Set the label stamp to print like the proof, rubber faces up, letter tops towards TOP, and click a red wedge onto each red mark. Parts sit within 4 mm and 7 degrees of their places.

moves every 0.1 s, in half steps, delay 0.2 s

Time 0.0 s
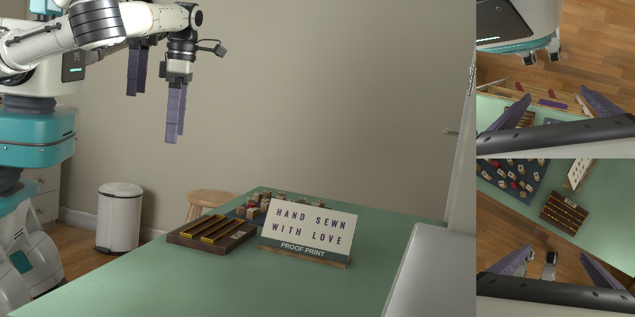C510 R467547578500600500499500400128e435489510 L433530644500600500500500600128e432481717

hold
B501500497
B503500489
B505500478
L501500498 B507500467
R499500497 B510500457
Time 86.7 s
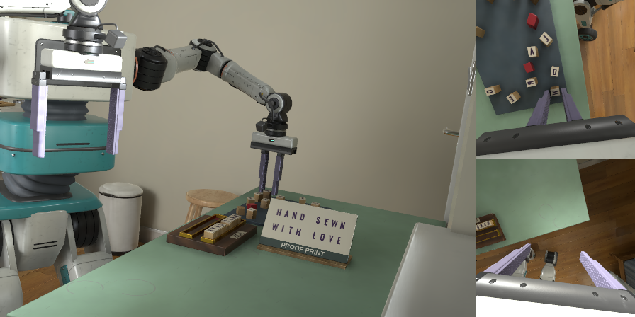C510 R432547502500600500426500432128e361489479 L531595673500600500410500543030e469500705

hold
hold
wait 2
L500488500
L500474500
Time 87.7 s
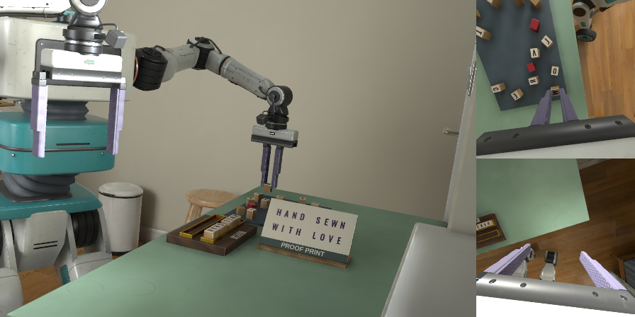C510 R432547502500600500426500432128e361489479 L531587673500600500410500543021e467498706

L470470427500498500500
L460486401
L455496388499498502500
L451500383
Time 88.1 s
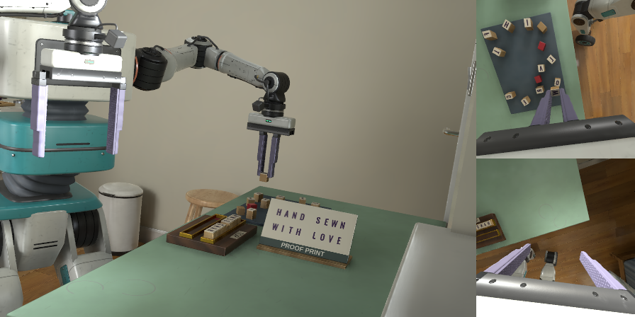C510 R432547502500600500426500432128e361489479 L525580658501600501409500543021e468498705

L451500383499498502500e564528473
L451500383
L452500381497498501500
L451502383
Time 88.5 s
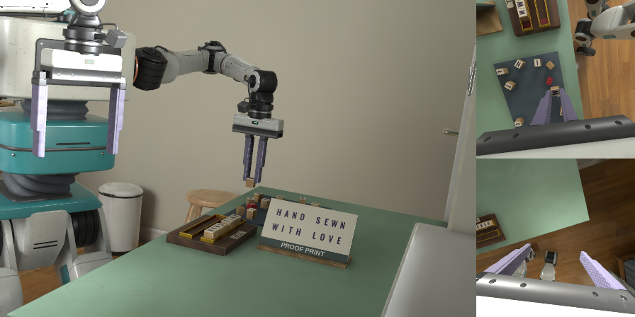C510 R432547502500600500427500432128e361489479 L514580632500600501409500541021e483503699

L451500383499496502500
L451500383
L451500383
L452500381498498499500
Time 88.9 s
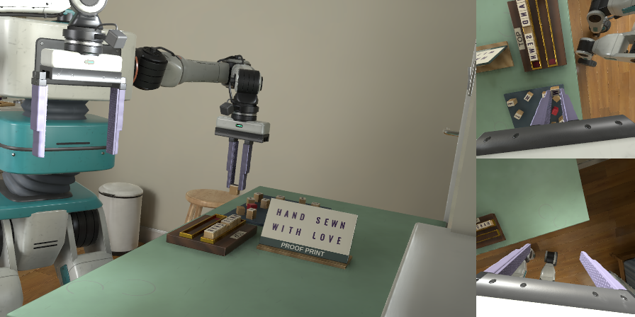C510 R432547502500600500426500432128e361489479 L503580606500600500408499540021e503513681

L452498381
L451500383498498499500e540534358
L451502383e526520361
L452504388499498502500
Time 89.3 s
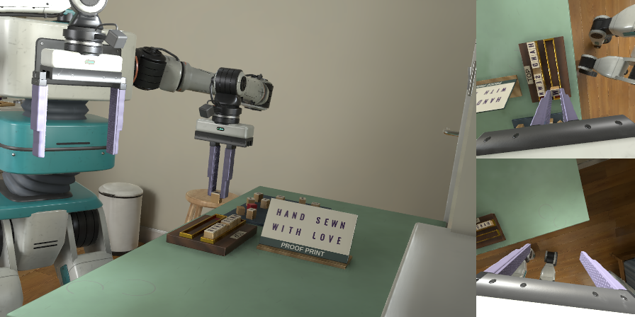C510 R432547502500600500426500432128e361489479 L492580580500600500408500538021e515523650

L460508408499498502500
L471510432
L484512460
L494514484
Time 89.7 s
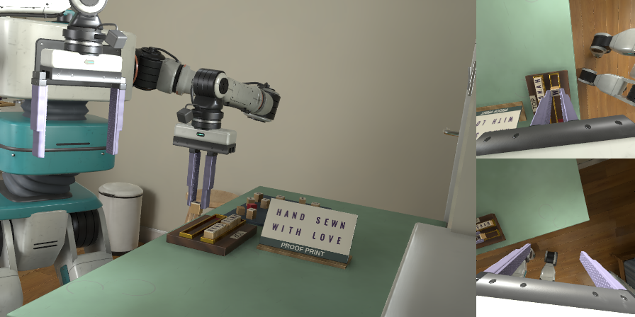C510 R432547502500600500426500432128e361489479 L483581559500600501407500537021e516526625

L499514497
L500510500
L499508502
L500506500
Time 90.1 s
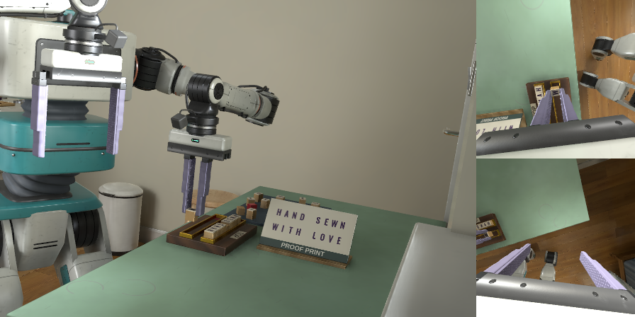C510 R432547502500600500427500432128e361489479 L483584557500600500407500537021e515528624

hold
L500500500
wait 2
L499510502
L499520502
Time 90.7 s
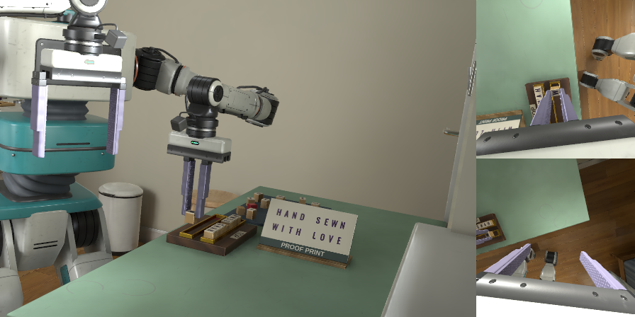C510 R432547502500600500426500432128e361489479 L482585557500600500407500537021e515528624

L500522500
L500522500
L499522497
L499518497
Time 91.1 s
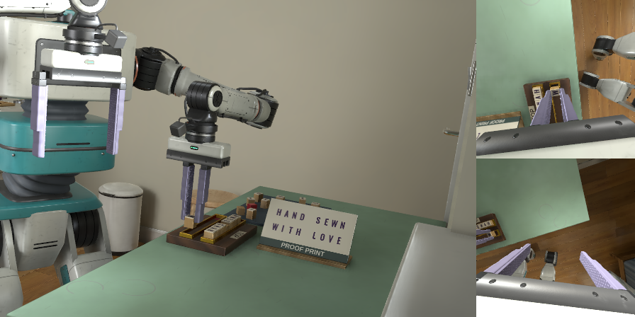C510 R432547502500600500426500432128e361489479 L482588557500600500407500537021e515530625

L498512496
L499510497
hold
hold
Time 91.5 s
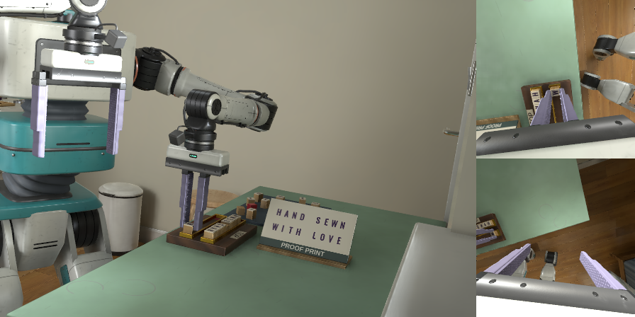C510 R432547502500600500426500432128e361489479 L482592557500600500407500537021e514532624

L500502500500500500510
L500502500500500500509
hold
hold
hold
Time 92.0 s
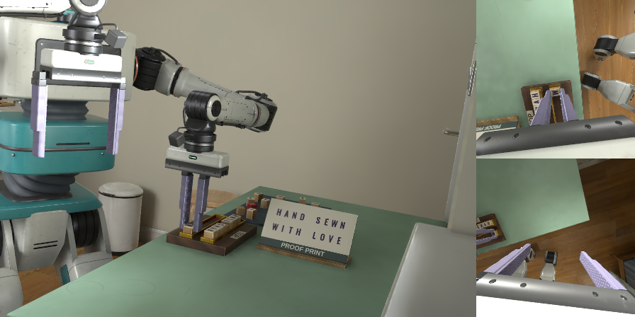C510 R432547502500600500426500432128e361489479 L482592557500600500407500537030e514532624

hold
L500496500
L500484500
L500470500
L503460507500496500500
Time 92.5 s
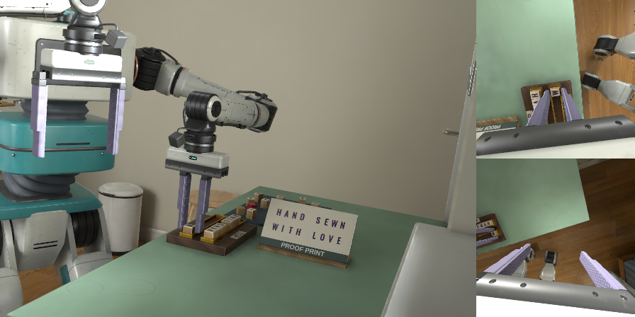C510 R432547502500600500426500432128e361489479 L482592557500600500407500537030e515531624

L511460519500486500500
L526474547500466500500
L544490575500448500500
L557498601500432500500
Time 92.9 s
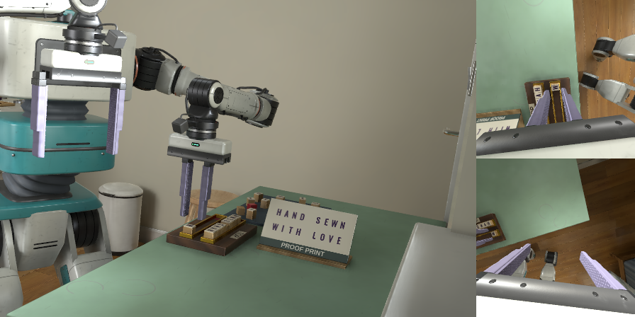C510 R432547502500600500426500432128e361489479 L484584560500600499404500529030e516528630

L566500614502420501500
L568500618502416501500
L568502621502416501500
L568504621501416498500
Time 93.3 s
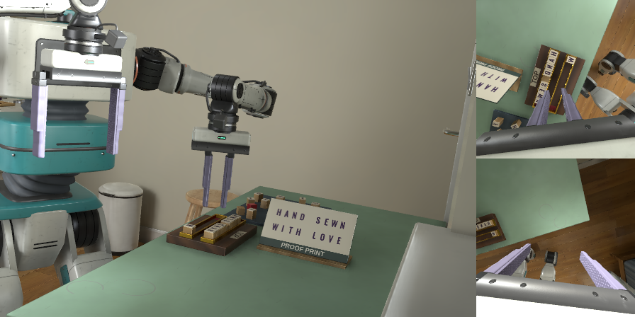C510 R432547502500600500427500432128e361489479 L497583582500600499403500475030e513523660

L566504614501420498500
L555508595502434501500
L540514570502452501500
L524516540501472498500
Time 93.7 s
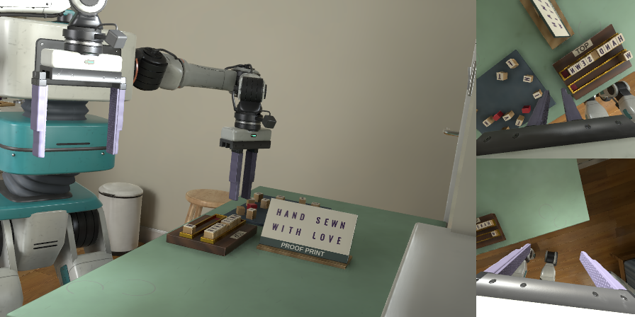C510 R432547502500600500426500432128e361489479 L512584608500600499436499423030e500512684

L510516517501490498500
L504516505
L500516500500500500500
L498512499
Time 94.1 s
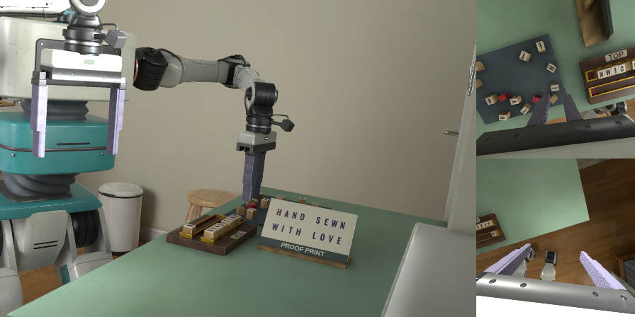C510 R432547502500600500426500432128e361489479 L516587615500600500451500413030e497509687

L500506500
hold
hold
L500510500500498500500
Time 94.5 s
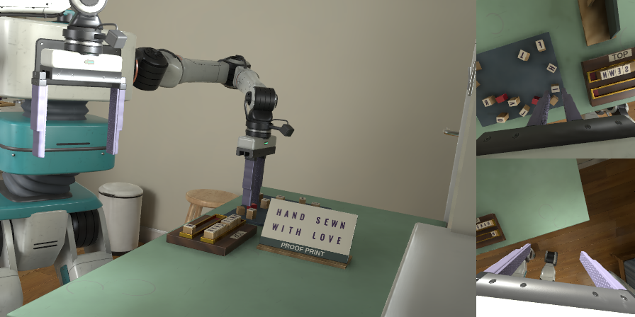C510 R432547502500600500426500432128e361489479 L516590615500600499451500413030e497510687

L501520498
L501524498
L498524499
L498516499
